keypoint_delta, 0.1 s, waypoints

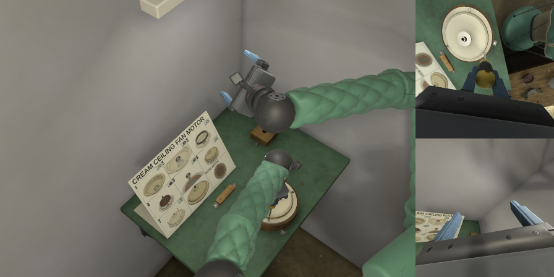R 40 774 781, -36 31 88, 52 -72 46, 110. L 164 1292 712, 0 100 0, 30 0 -95, 31. Camera 2392, -4 80 60, 100 4 0

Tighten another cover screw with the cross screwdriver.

R498501501 L498500501497500511504501489
